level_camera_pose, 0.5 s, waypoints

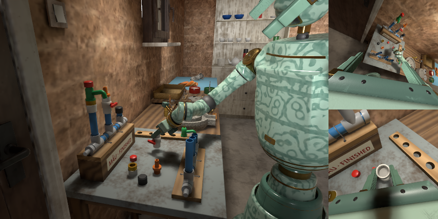R -40 413 887, -59 69 42, 57 -1 82, 35. L 201 -43 445, -57 73 37, 13 -36 92, 110. Base. Camera 1242, 0 31 95, 100 1 0
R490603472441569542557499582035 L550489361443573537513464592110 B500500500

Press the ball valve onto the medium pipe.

R495587460427568502503500600025
